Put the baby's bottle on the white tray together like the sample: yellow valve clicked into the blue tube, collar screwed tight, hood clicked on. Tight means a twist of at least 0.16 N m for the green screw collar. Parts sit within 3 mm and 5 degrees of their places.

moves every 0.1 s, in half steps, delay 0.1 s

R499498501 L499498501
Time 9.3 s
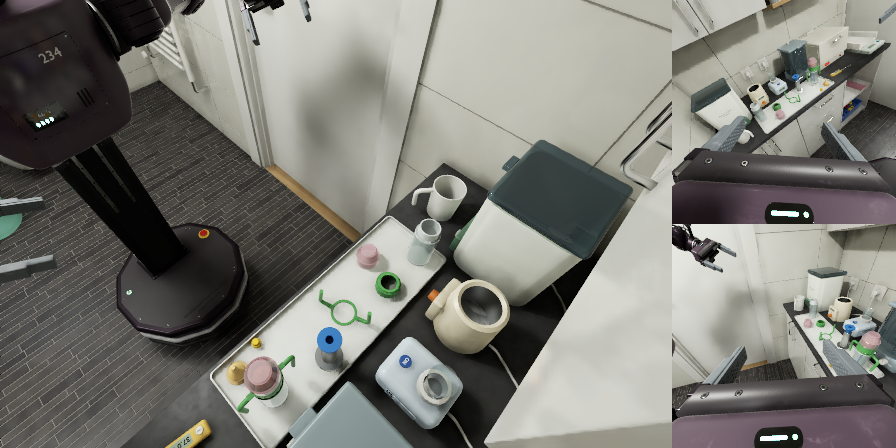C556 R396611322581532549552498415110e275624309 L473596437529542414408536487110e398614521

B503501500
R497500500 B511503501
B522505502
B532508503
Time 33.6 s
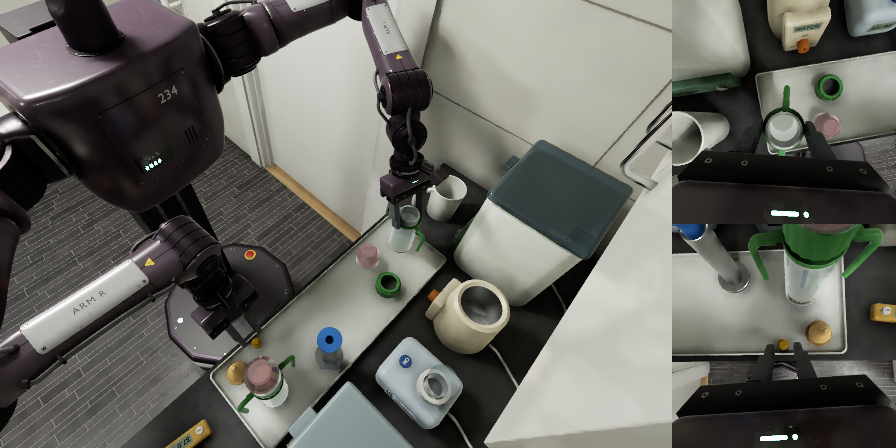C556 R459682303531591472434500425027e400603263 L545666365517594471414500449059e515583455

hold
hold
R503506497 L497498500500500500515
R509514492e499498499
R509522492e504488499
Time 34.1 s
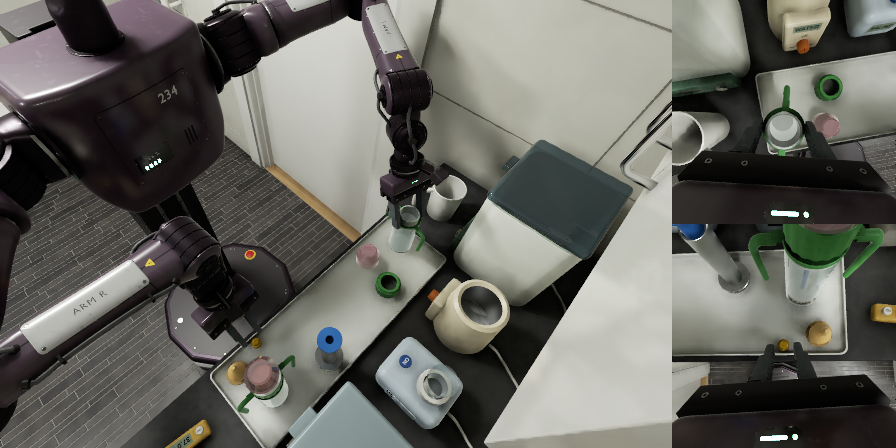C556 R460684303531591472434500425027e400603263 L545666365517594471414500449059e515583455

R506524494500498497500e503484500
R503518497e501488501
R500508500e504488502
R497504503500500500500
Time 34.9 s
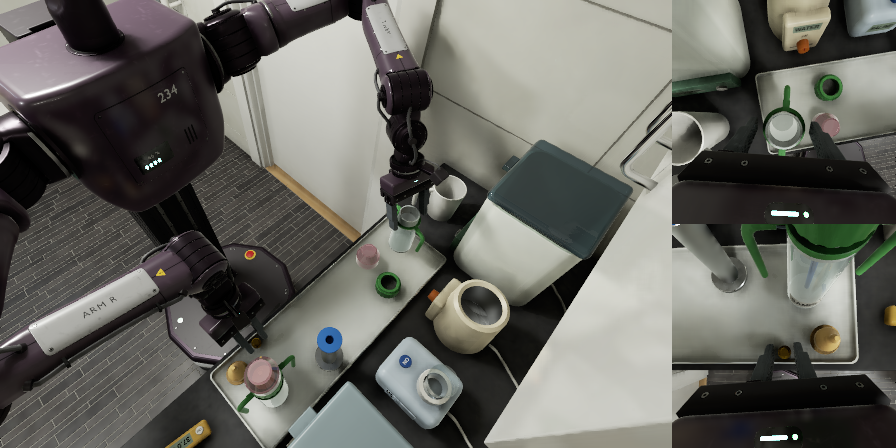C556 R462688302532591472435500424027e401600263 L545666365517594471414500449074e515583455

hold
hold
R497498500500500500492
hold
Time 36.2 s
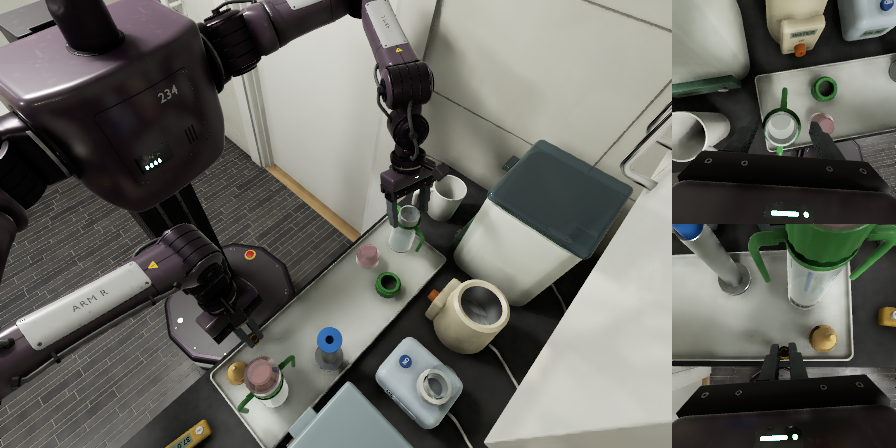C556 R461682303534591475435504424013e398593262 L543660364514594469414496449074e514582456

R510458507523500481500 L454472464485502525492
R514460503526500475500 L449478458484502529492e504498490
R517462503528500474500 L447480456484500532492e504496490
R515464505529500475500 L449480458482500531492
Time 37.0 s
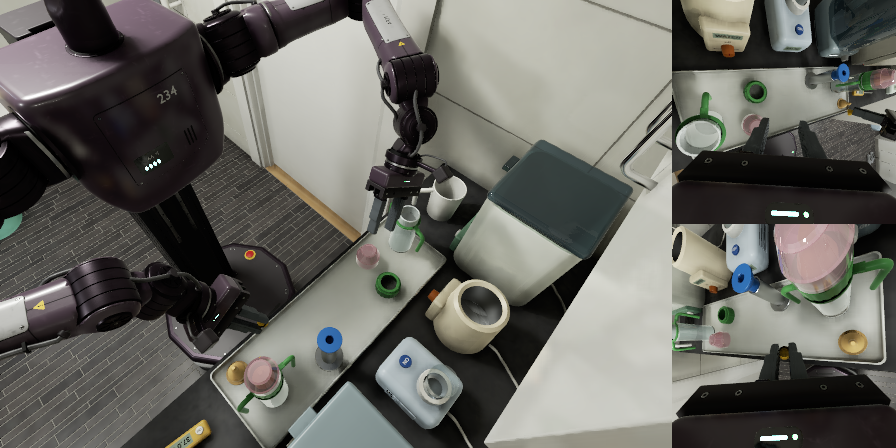C556 R468665305563577508444552436013e359596262 L523650346474580446426448458039e516584455

R514460503528500474500 L449478458481502532500
R514460503528500474500 L450478459481502532500
R517460503526500475500 L451478461482500531500
R517458503526498475500 L451476461482500531500
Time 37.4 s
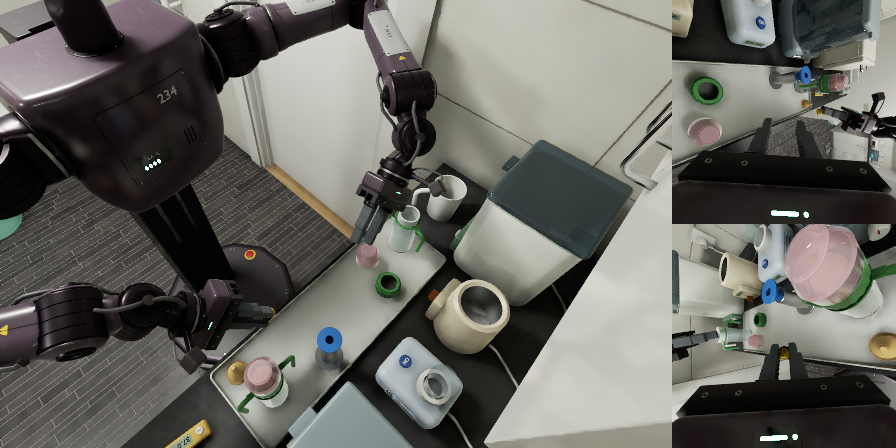C556 R473655306578558524458577451013e348598266 L510645335454561435444424468034e517589453

R514458503528500474500 L451476461481500532500e507520487
R514460503529500475500 L451476461481500532500e507522485
R514458503527500477500 L450478462481502532500e509530480
R513458502526500475500 L453478462481500532500e510532479
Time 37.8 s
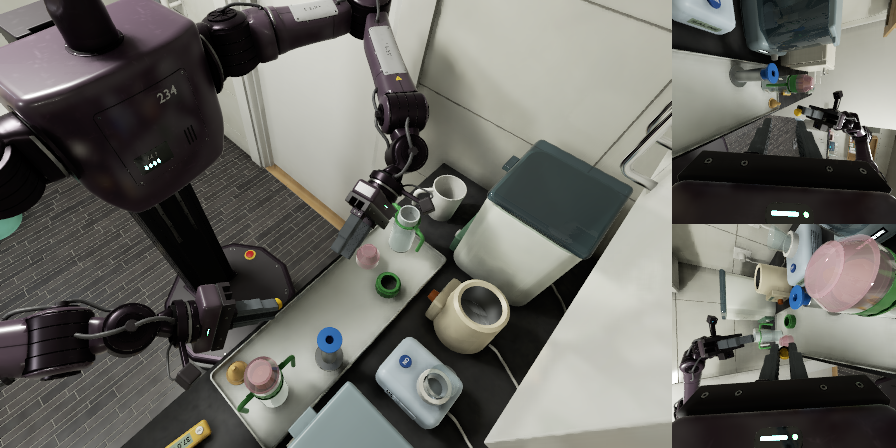C556 R477645306587536535474592469013e345599268 L499640326441538429464409481034e518594450

R514458500528500474500 L456474462481500532500
R513458502528500474500 L453474462481500532500
R511460500525500477500 L456478465482500531500
R510464502522500479500 L463480469484500526500
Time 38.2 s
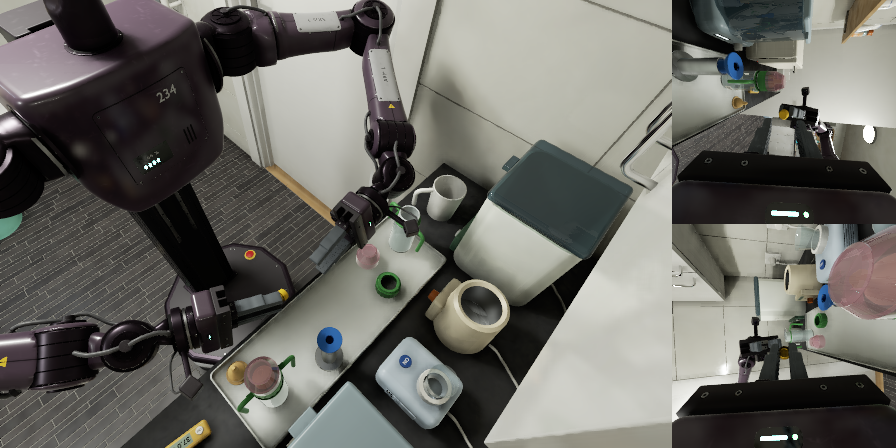C556 R479638306591514539490599487013e346600267 L491635318435516426485401493034e520602445

R508472500517500483500 L471482478487500521500
R504482502512500489500 L482488487493500513500
R501490504506500494500 L490494496497500506500
L494498500
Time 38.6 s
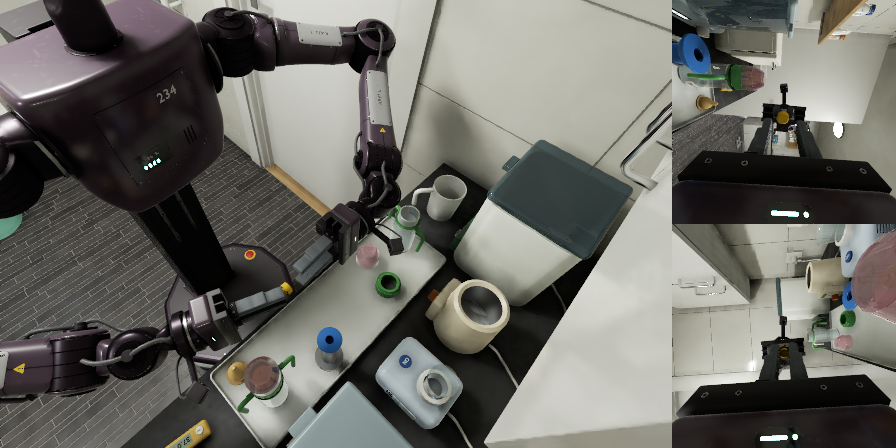C556 R481632306592500540501600499013e348602266 L486632313434501425498400500034e520607441

L499498501499500501500
hold
L499500501
hold
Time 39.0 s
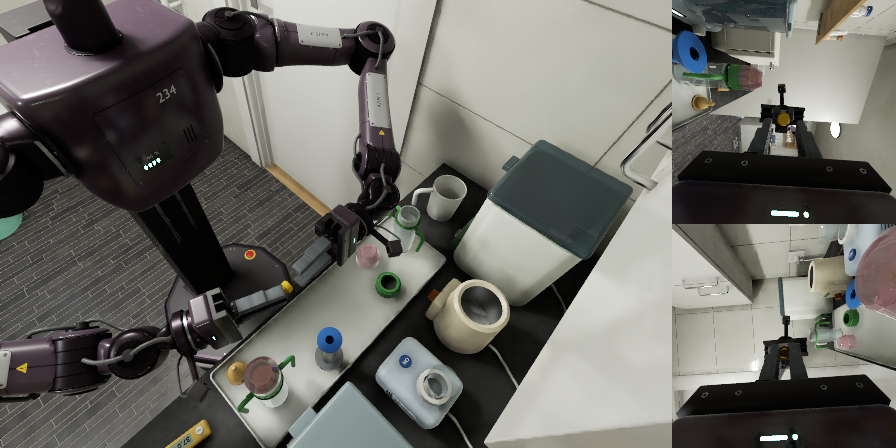C556 R481632306592500540501600499013e348602266 L485632313434500425499400501034e520608441

R499498501
L498498504
R500498503 L500500506
hold
hold
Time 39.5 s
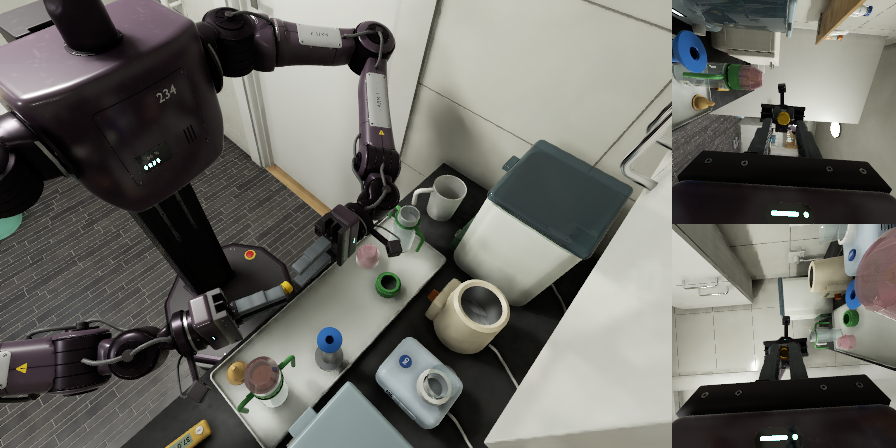C556 R481632306592500540501600499013e348602266 L486632313434500425499400501034e520608442

L499498501
hold
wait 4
L493498496
L488498487
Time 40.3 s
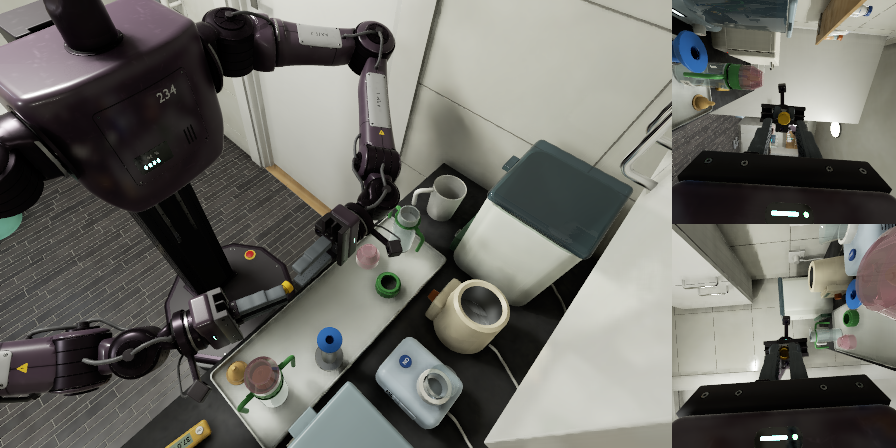C556 R481632306592500540501600499013e348602266 L485632312434500425499400501034e520608441

R499498501 L483498483
L483500483
L488500490
L493498496
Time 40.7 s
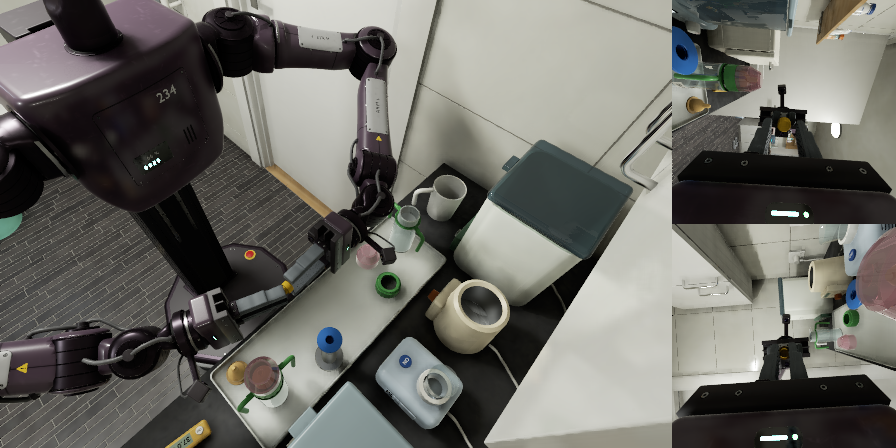C556 R481632306592500540501600499013e348602266 L482632309434500425499400501034e521609437

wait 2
L497500503499500499466
hold
L499498501500500500500
hold
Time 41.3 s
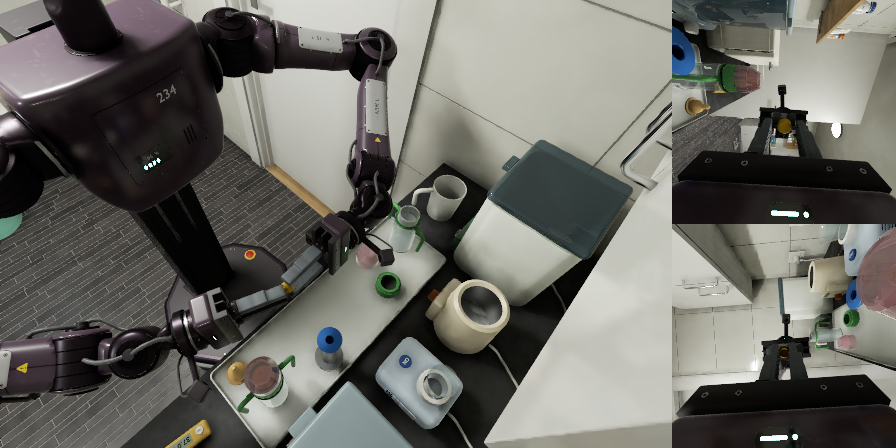C556 R481632306592500540501600499013e348602266 L482632308434500425498400501029e521609437

hold
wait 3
R499498501500500500515
R499498501500500500513
hold
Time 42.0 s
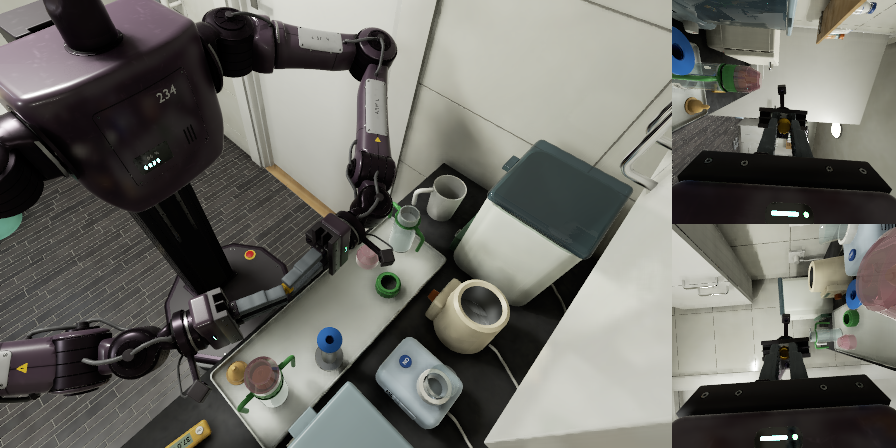C556 R481632306592500540501600499013e348602266 L482632308434500425499400501018e521609437

hold
hold
hold
R494500500 L500500503
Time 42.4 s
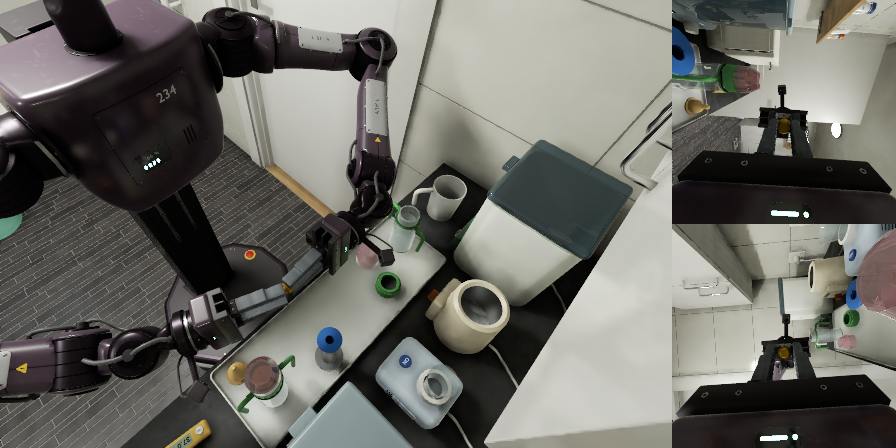C556 R481632306592500540501600499026e348602266 L482632308434500425499400501018e521609437

R487500493499500501500 L503500506
R481504485496500504504 L504502507504500496500
R474512481490498507500 L506504506509500492500
R474520481483498511500 L508510500516498488500
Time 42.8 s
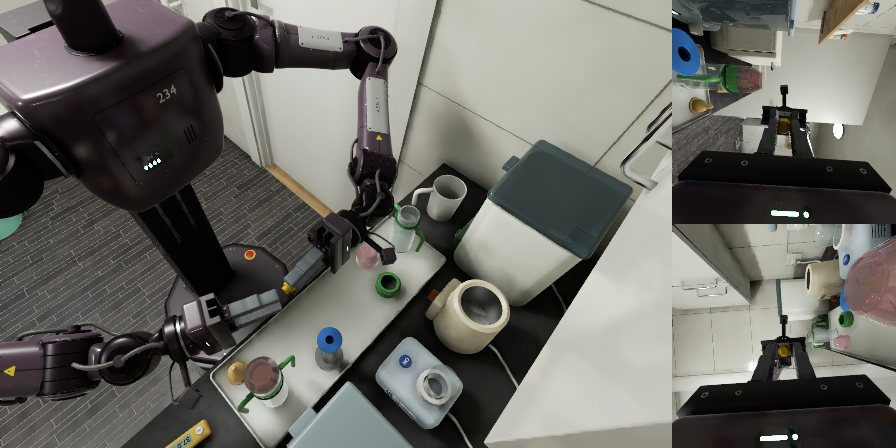C556 R477634302591506540496600493027e343600268 L483633309434506425495400496018e521607438

R478528488477498516500 L510516493522498482500
R479534492473496521500 L510518490526500478500
R480536494471496522500 L512520489527500477500e509456469
R480536494473498523500 L510522488527498477500e508454465
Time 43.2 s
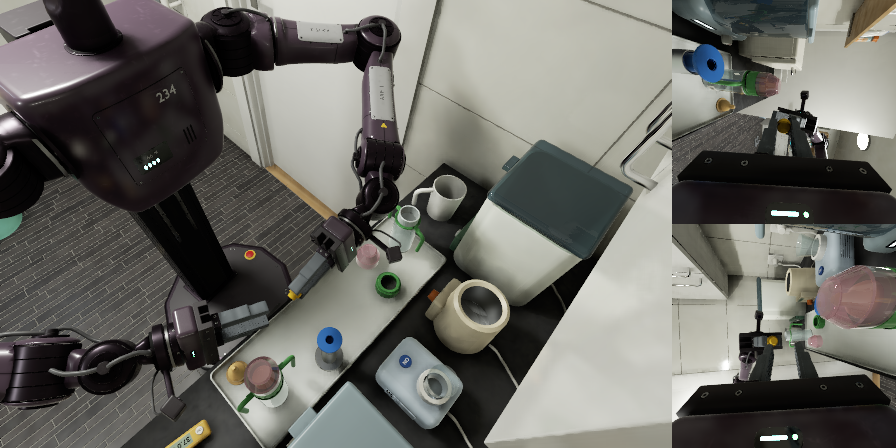C556 R473641300588525539484596475030e339598271 L485637307437528428481404479018e523599434

R479534495473498523500 L509522489527498477500
R479534495471496522500 L510518490529498475500
R479536495471496522500 L512518492529498475500
R478534494471496522500 L510520490527498477500
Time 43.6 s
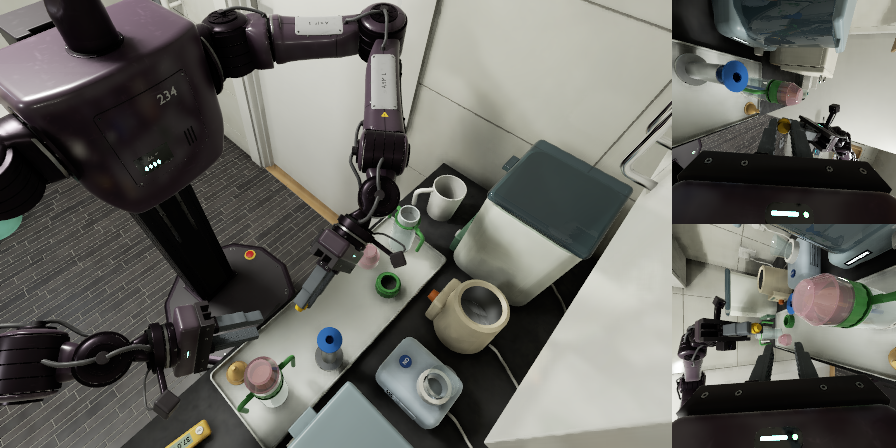C556 R468649298582547533469584455030e338598271 L488642304445554436465416459018e523590425

R479534492470498523500 L510520490527498477500
R479534492470498523500 L512518492529500475500
R479534492471496522500e523494484 L513518493529500475500
R478534494471496522500e532494481 L512518492527498477500
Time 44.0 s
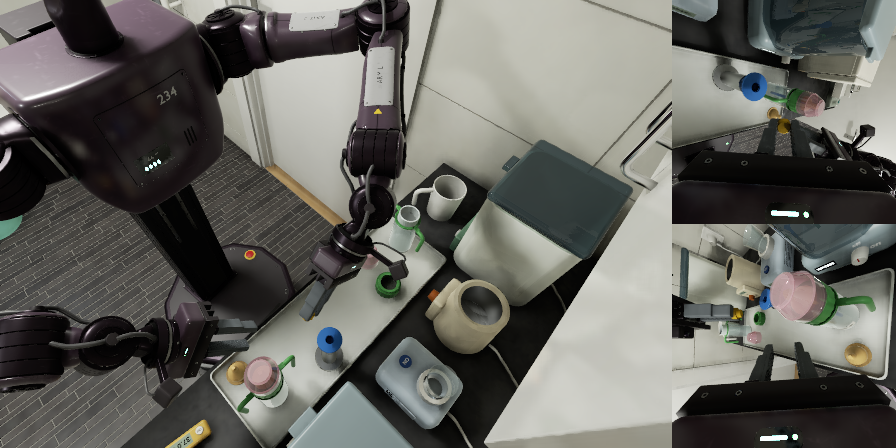C556 R464657296571567522458566437030e341597270 L491647301457575450452434442018e521580412

R478532494471498522500e534494481 L512518492527498477500
R479532492471498522500 L513516493527498477500
R478532491471498522500 L514514495527498477500
R478532491471498522500 L514516495527498477500
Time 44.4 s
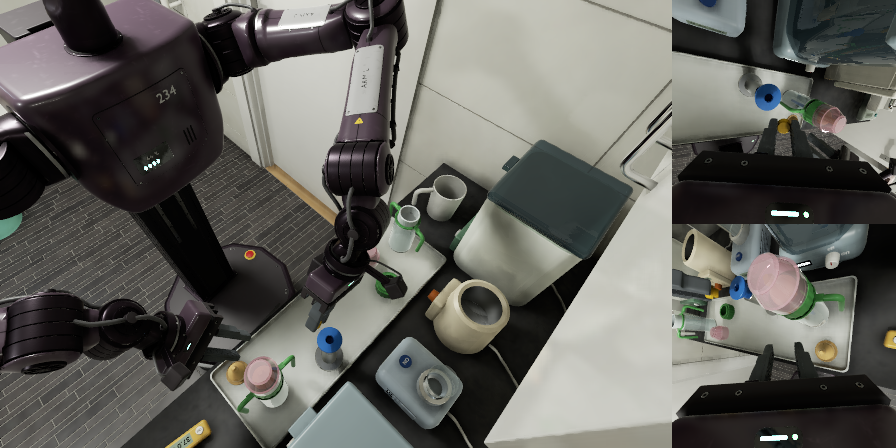C556 R459665293558581507450542424030e348596266 L494651299472590467443457430018e515571397

R478530491471498522500 L513514493527498477500
R476530492473498523500 L513514496529500475500
R478530494473496523500 L513514496527500477500
R482526492473496521500 L513512496523498478500
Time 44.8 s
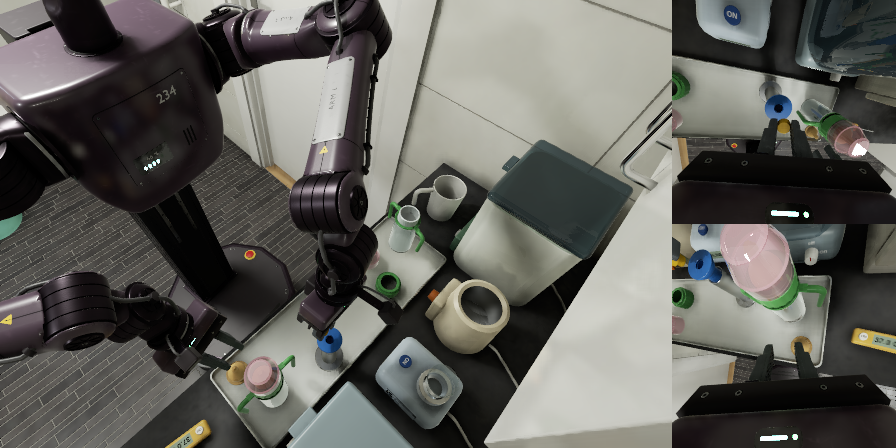C556 R454672291544589490447516417030e360596262 L497654297489599488439484423018e503566380

R485520493477498516500e563490487 L510510496520498481500
R487514495484500512500e547494491 L507504499514500486500
R492506500490500507500e528500495 L501500501507500493500
hold
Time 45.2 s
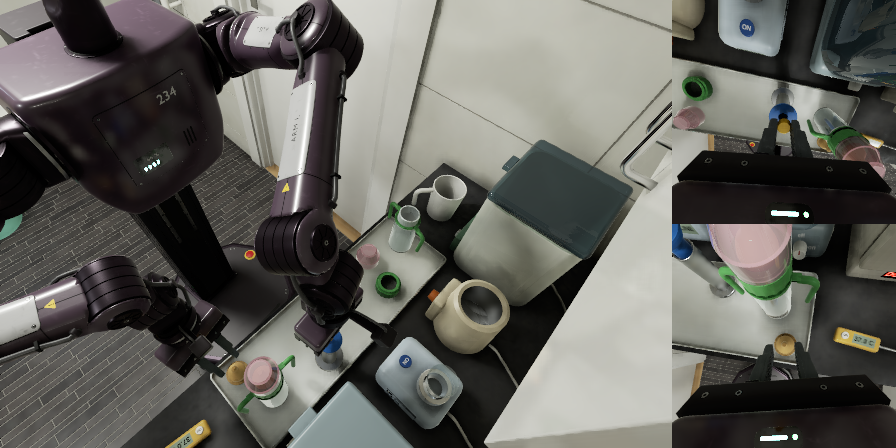C556 R451676289536591478448500415030e370595260 L499656296500600500438500421018e494566370

hold
L501500504500500500500
R500500503
hold
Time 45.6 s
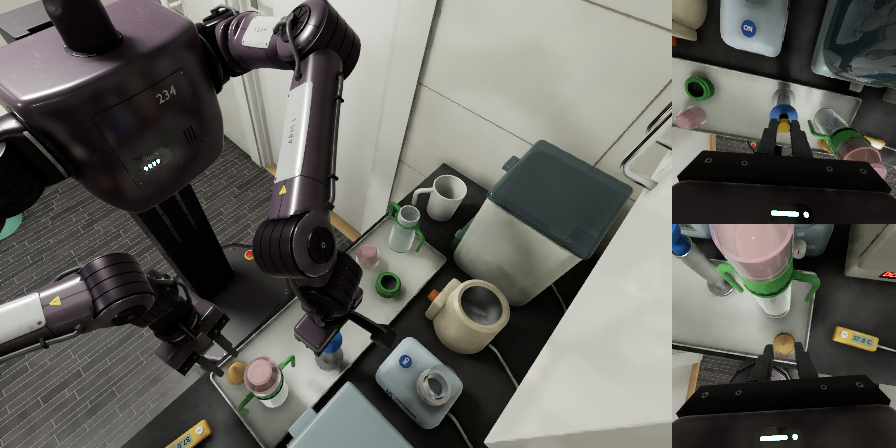C556 R451676289536591478448500415030e370595260 L499656296500600500438500421018e494566370

hold
hold
R501498504 L500498506
hold
hold
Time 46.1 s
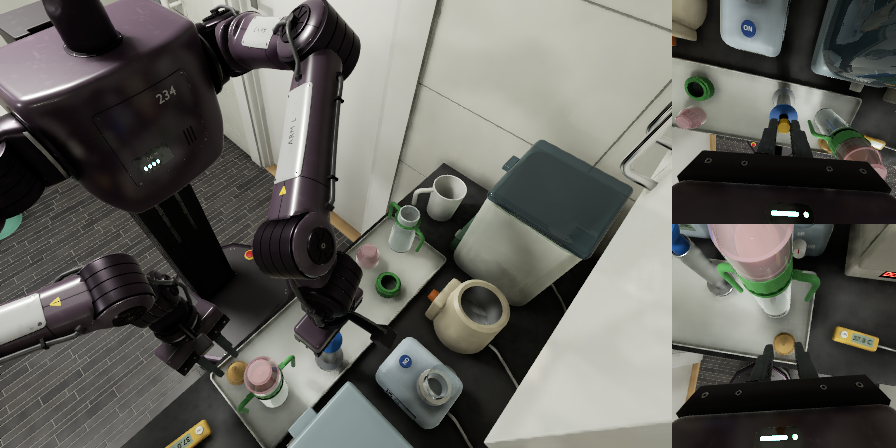C556 R451676289536591478448500415030e371595260 L499656296500600500438500421018e494566370

hold
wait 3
L498500504
L498502504
L500504503
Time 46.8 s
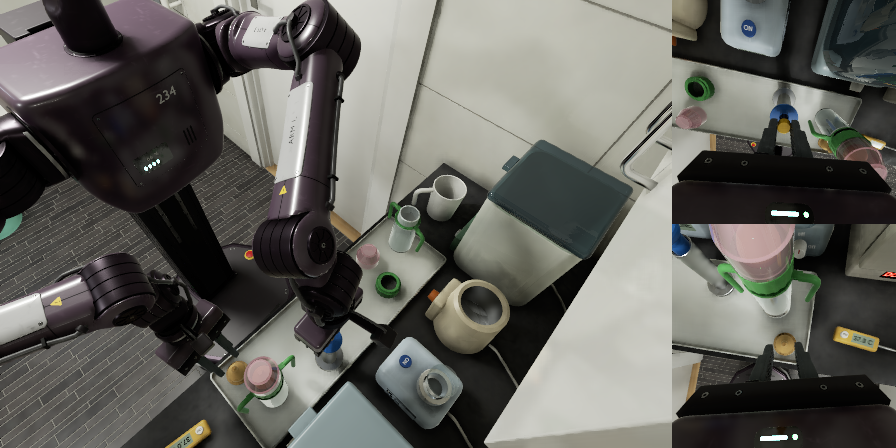C556 R451676289536591478448500415030e371595260 L499656296500600500438500421018e494566370

L500508503
L500510503
L498508504
L498508504
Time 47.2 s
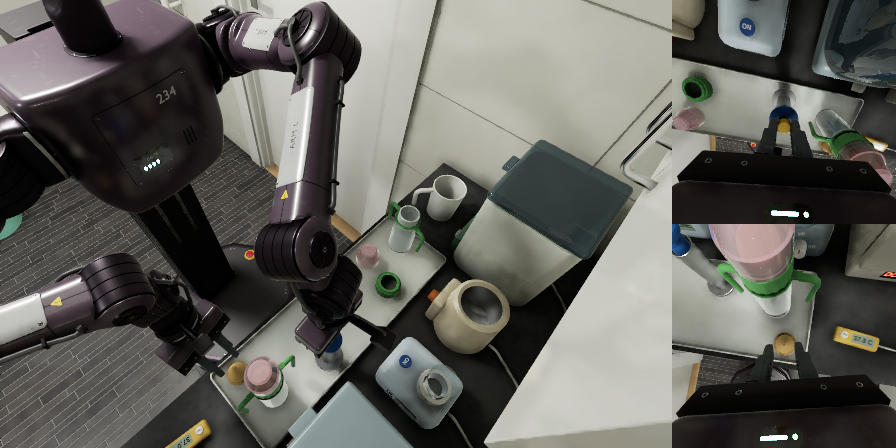C556 R451676289536591478448500415030e371595260 L499659296500600500438500421018e494567370

L500510503
L501510504
L498508504
L498508504
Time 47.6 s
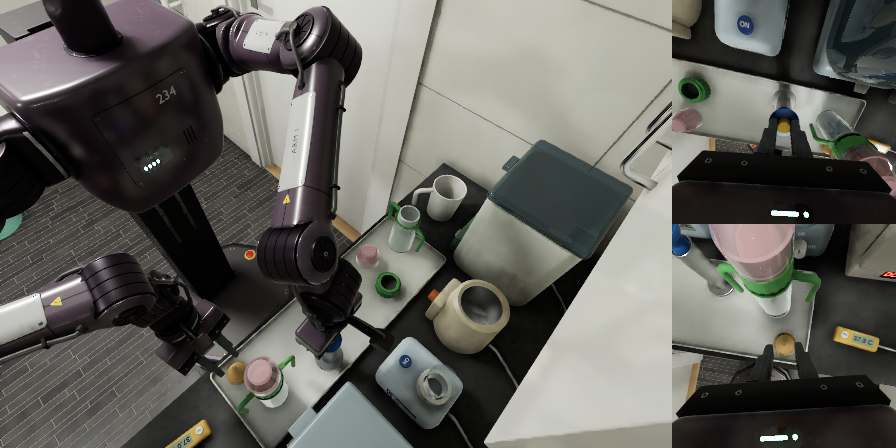C556 R451676289536591478448500415030e371595260 L499661296500600500438500421018e495568370

L498510504
L498510504
hold
hold
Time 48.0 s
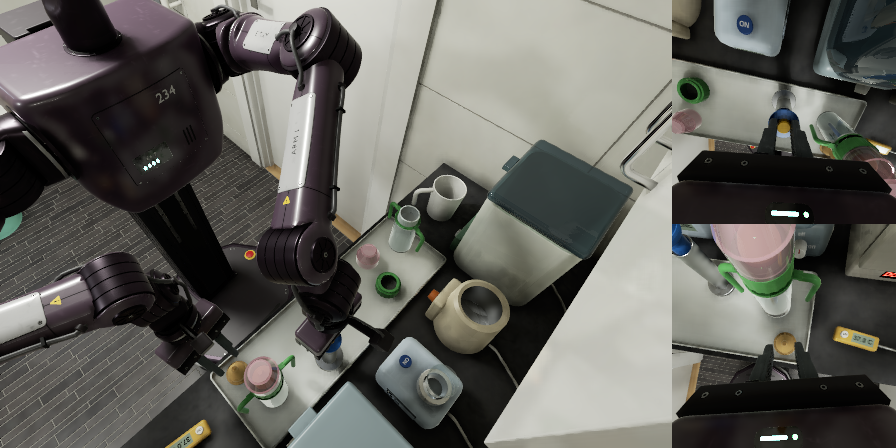C556 R451676289536591478448500415030e371595260 L499661296500600500438500421018e495569369

L498506504
L498500504
L498482504
L498458504
L498430504e480462505
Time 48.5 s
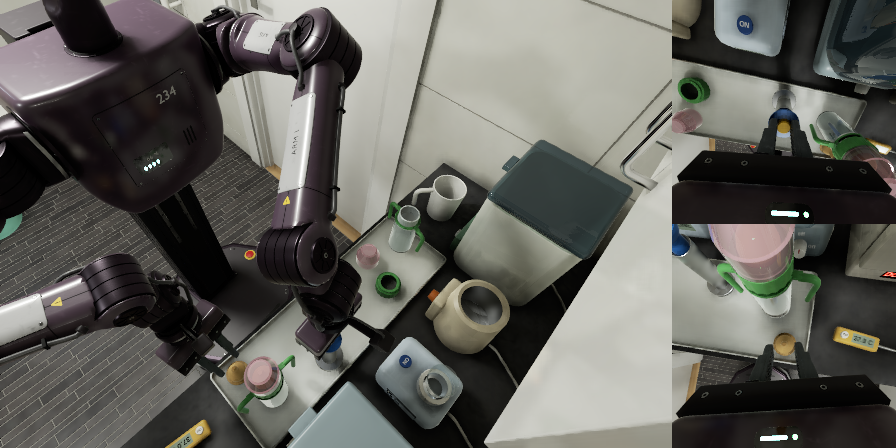C556 R452676289536591478448500415030e371595260 L499659296500600500438500421018e494567370

L500412506
L500402506
L503404509
L512420522500504500500
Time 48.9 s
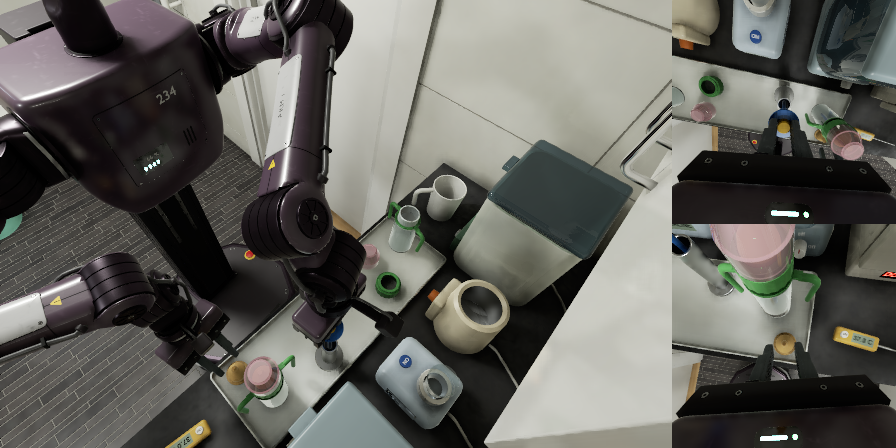C556 R451676289536591478448500415030e371595260 L499639296500600500438500421018e489556373

L523440539501506501500
L538462560501508501500
L550480579500512500500
L556492588500514500500
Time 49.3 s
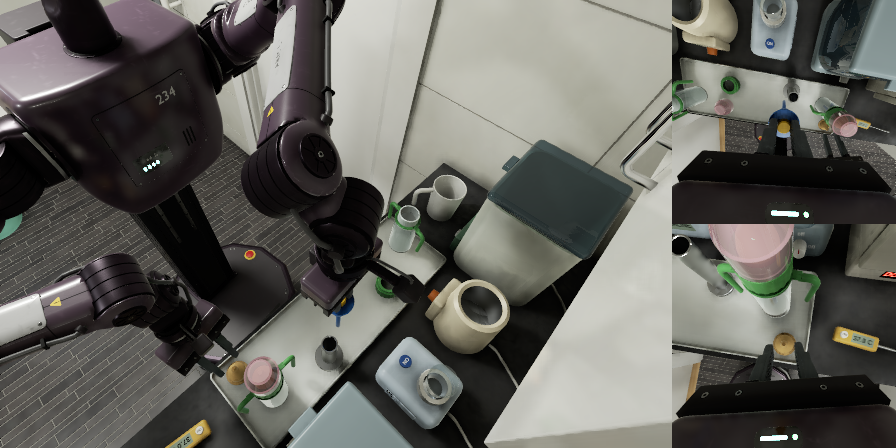C556 R451676289536591478448500415030e371595260 L506628306500600500434500425018e494549384

L556494590500512500500
L556494590500512500500
L556496590501514501500e521488568
L557496589501514501500
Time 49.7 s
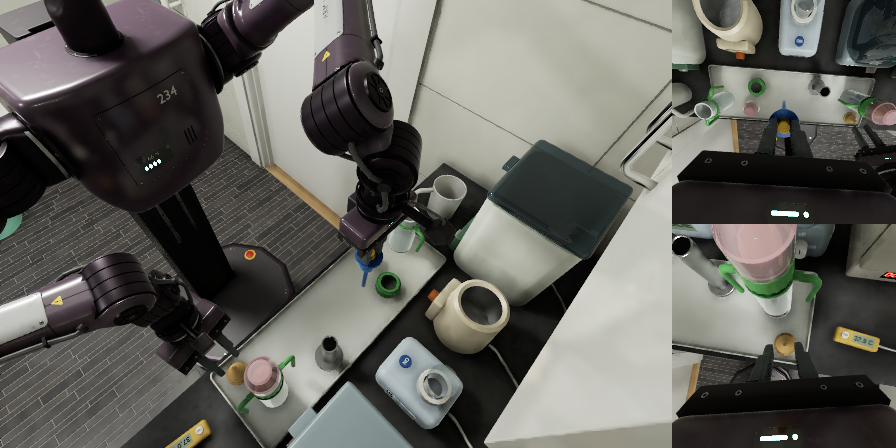C556 R451676289536591478448500415030e370595260 L520626328499600500426500433018e501546402

L557496589500514500500
L557496589501514499500
L556496590501514499500
L554496589500512500500
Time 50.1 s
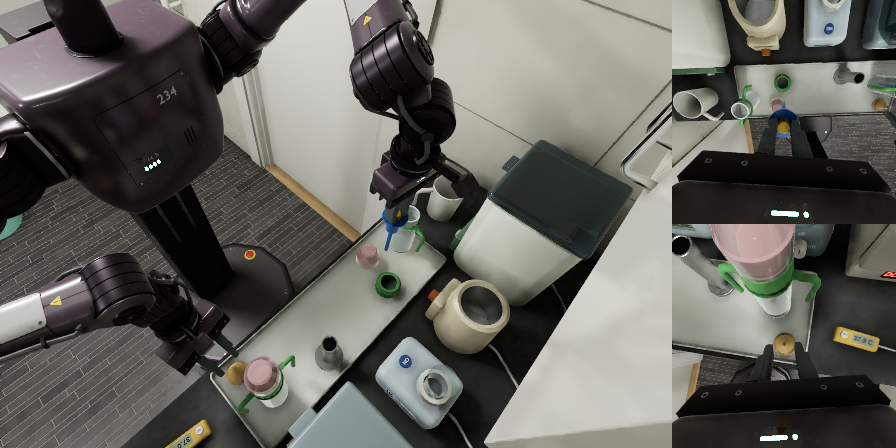C556 R452676289536591478448500415030e370595260 L531626345500600500420500441018e504544418

L553496585500512500500e500496547
L545496573500512500500
L535496557501508499500
L522498534501504499500
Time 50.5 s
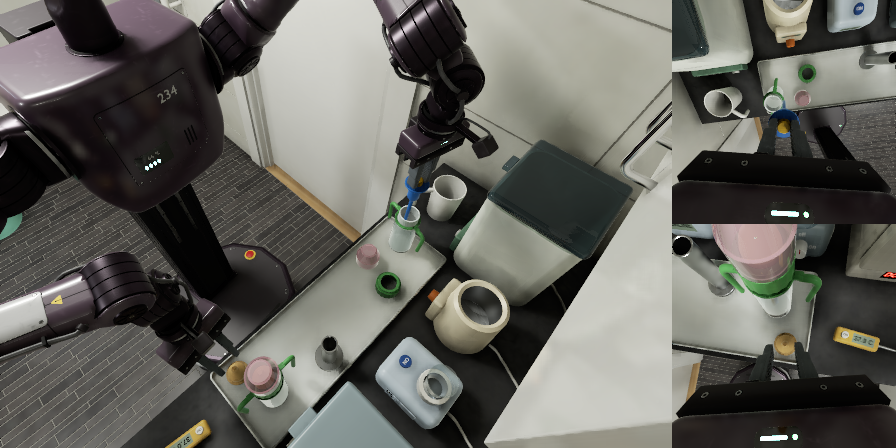C556 R452676289536591478448500415030e370595260 L542625363499600500414499448018e503544428

L510496516
L501498507
hold
hold
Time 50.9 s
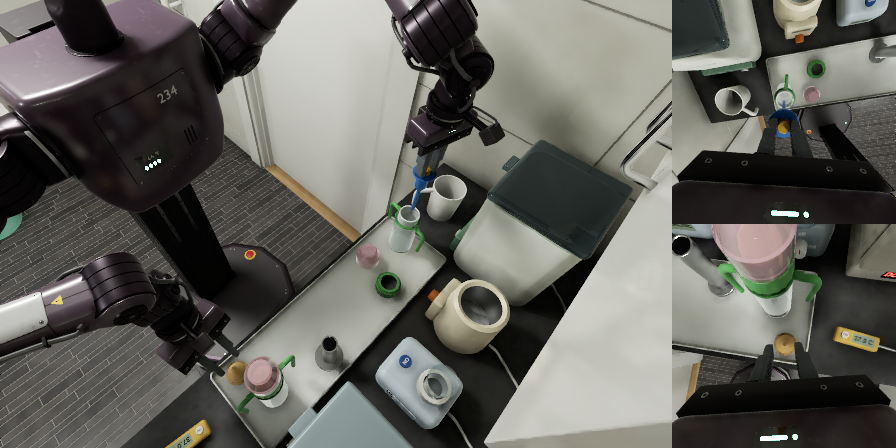C556 R452676289536591478448500415030e370595260 L545625366500600500414500449018e503544429

L499498501500502500500
hold
L496504501
L496512501
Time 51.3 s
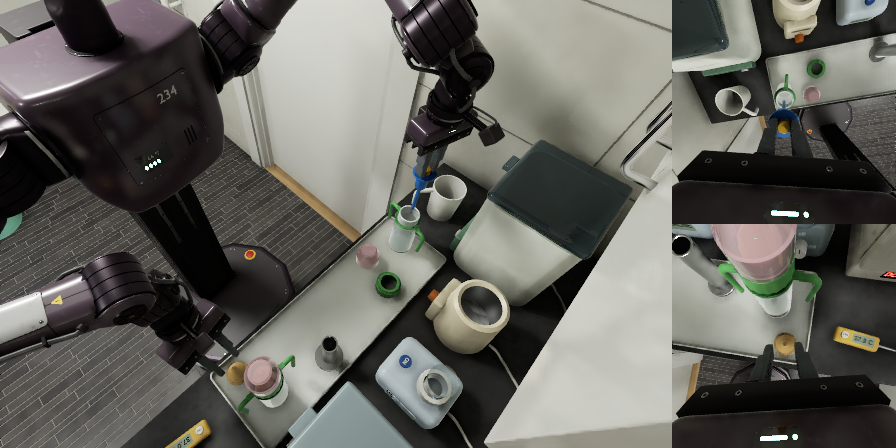C556 R452676289536591478448500415030e370595260 L545625366500600501413500450018e503544429

L496526501
L496542501e524528502
L497560500e532540505
L499576501e537550504
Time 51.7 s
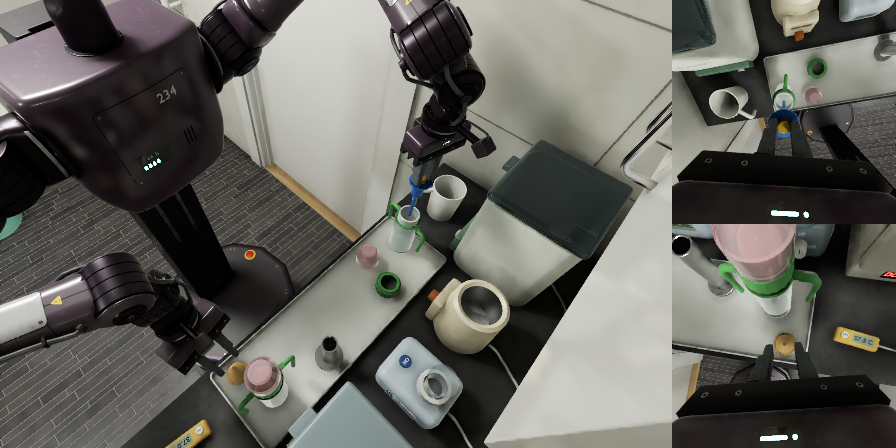C556 R452676289536591478448500415030e370595260 L544635366500600501413500450018e508550430

L497578503e534550504
L497570503e527544499
L499556501e523540501
L499538501e518532499
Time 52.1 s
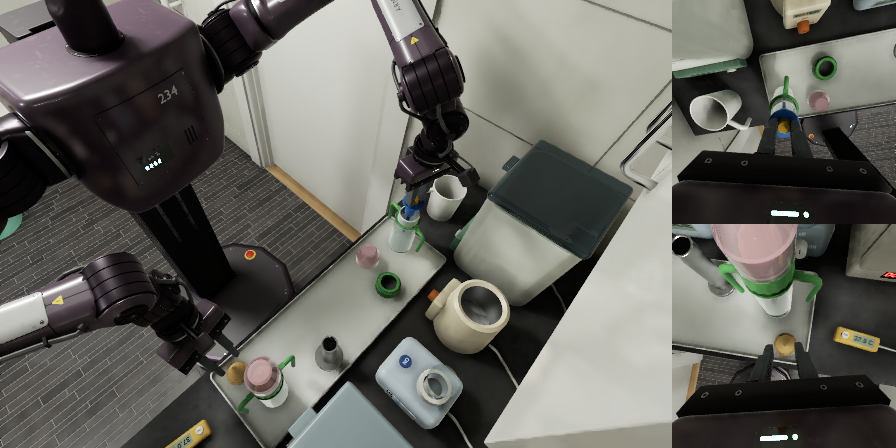C556 R452676289536591478448500415030e370595260 L544651366499600500413500450018e514560431

L499522501
L497510503
L497504503
hold
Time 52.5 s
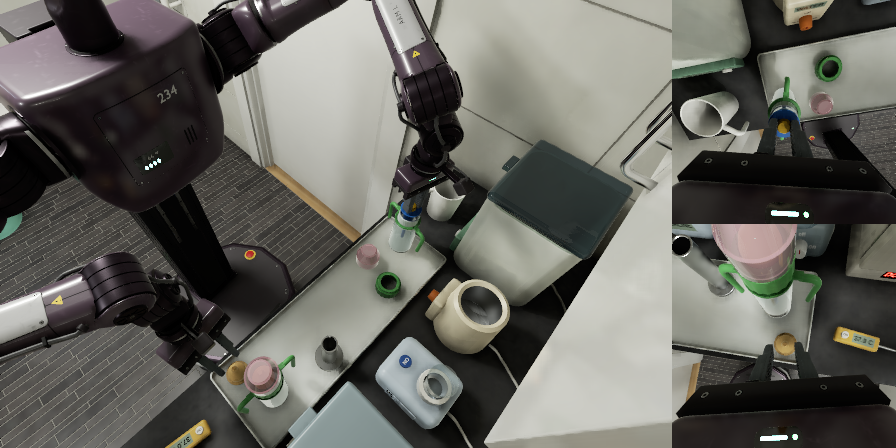C556 R452676289536591478448500415030e370595260 L544654366500600500413500450018e516562431

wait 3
L497498500
L496498498
hold
hold
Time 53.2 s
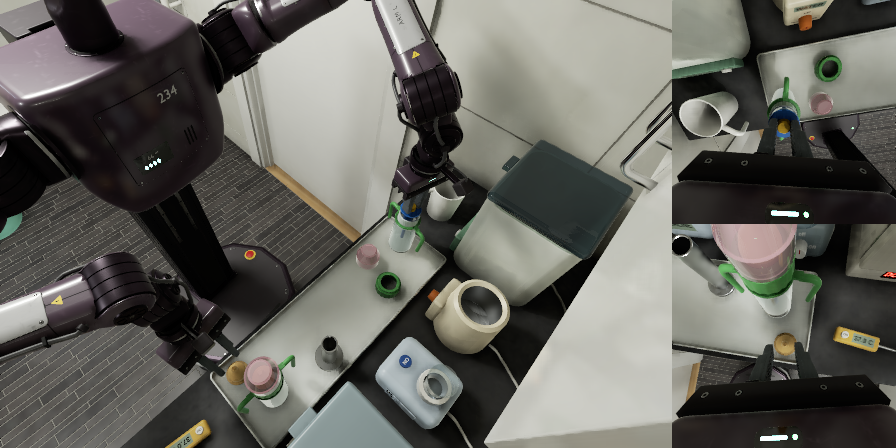C556 R452676289536591478448500415030e370595260 L544654366500600500413500450018e516562431

L499498501
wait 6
L500502503499500499500
L500504503
L497506503
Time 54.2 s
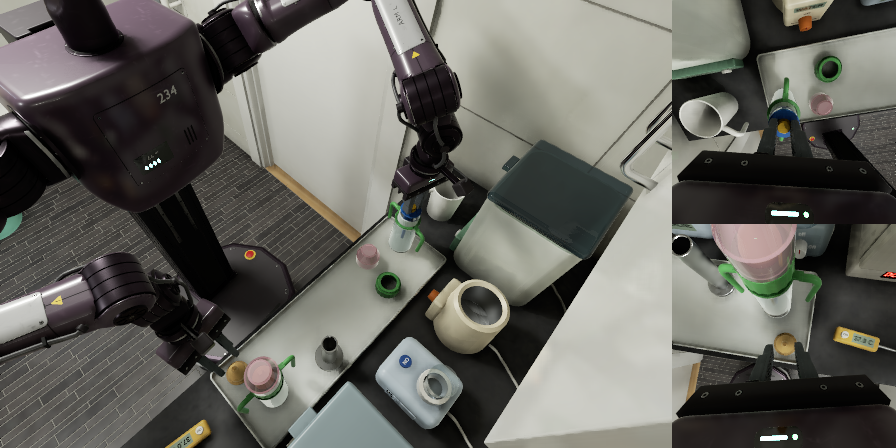C556 R452676289536591478448500415030e370595260 L544655366500600500413500450018e516562432

L499506501
L499508501
L499508501
L499506501
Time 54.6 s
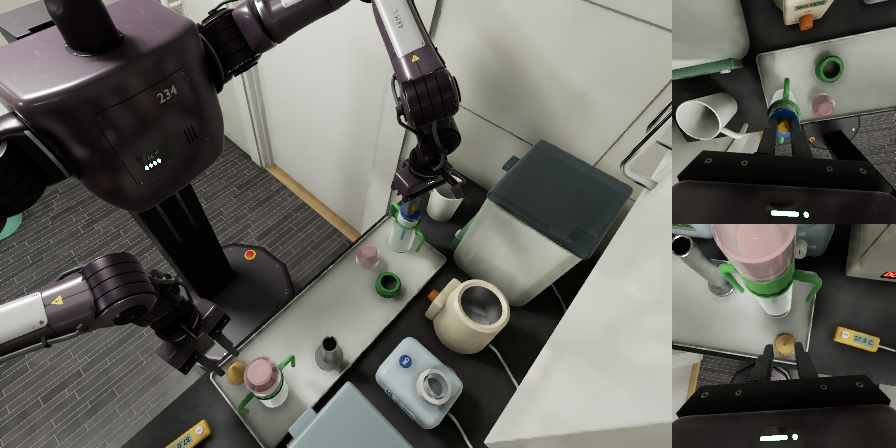C556 R452676289536591478448500415030e370595260 L544657366500600500413500450018e516563431

L499506501e507516499
L497508503e508520500
Le506514497
L497500500
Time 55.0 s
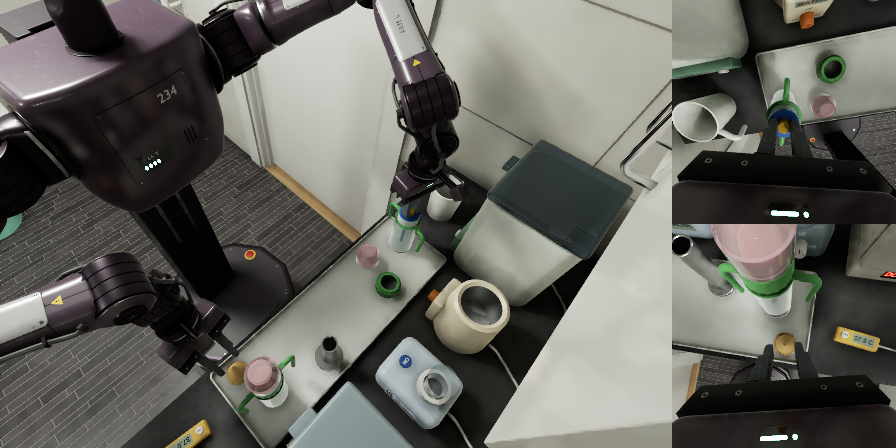C556 R452676289536591478448500415030e370595260 L544659366500600500413500450018e517566432

L497500500
hold
hold
R503510497 L499500501499500501515
R509522495501500501500 L499500501499500501512
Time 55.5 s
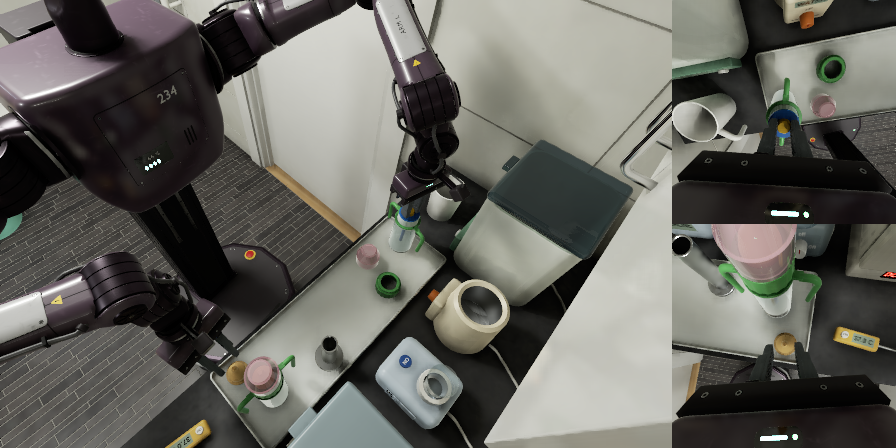C556 R452676289536591478448500415030e371596260 L544658366500600500413500450018e517566432

R509530495
R504532496
R500526500
R499514501
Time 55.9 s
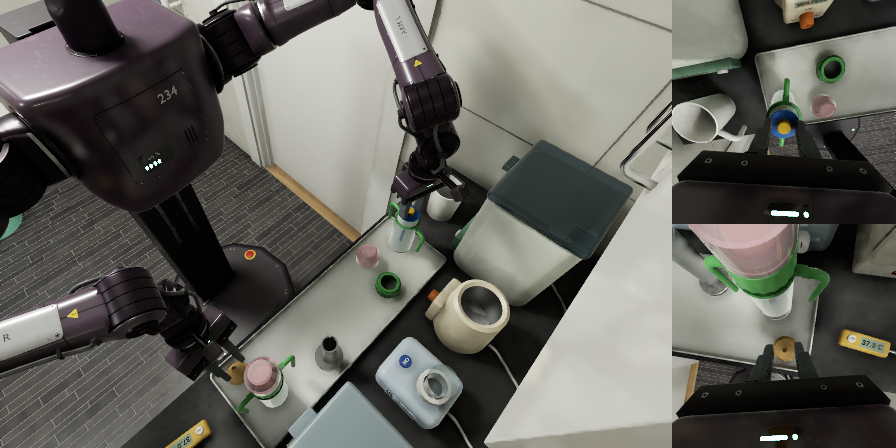C556 R453683288535591478447500415030e372598260 L544659366499600500413499450030e517567432

hold
hold
hold
R499498501500500500470
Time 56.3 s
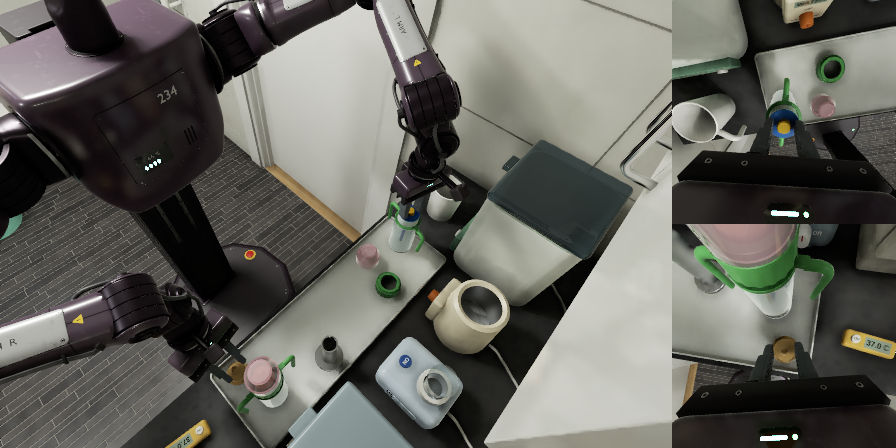C556 R453684288535591478448500415030e372599260 L544659366500600499413499450030e517567432

hold
hold
hold
hold
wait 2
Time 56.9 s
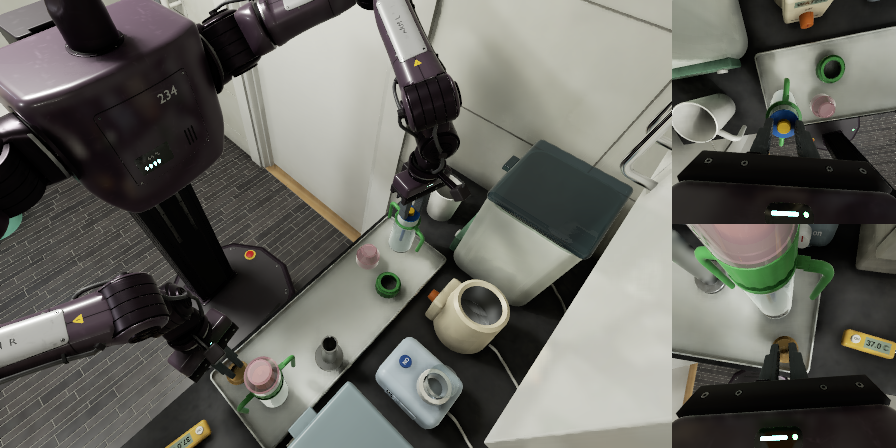C556 R453684288535591478448500415012e372599260 L544659366500600499413499450030e517567432

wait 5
R497500500
hold
hold
R496490501 L497490500
R496480504 L496478498499500499540
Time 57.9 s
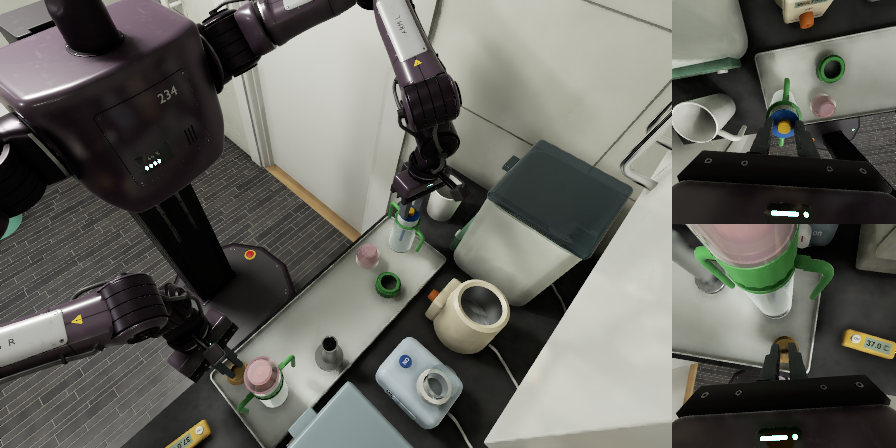C556 R453684288535591479448500415012e371598260 L544659366499600500413499450030e517566432

R500464511 L492468491492502497540
R508450520500498500500e527474496 L488466484486504494540
R520440533500494500500 L481470474478504491537
R536438543499492501500e572456500 L478474466471506489500
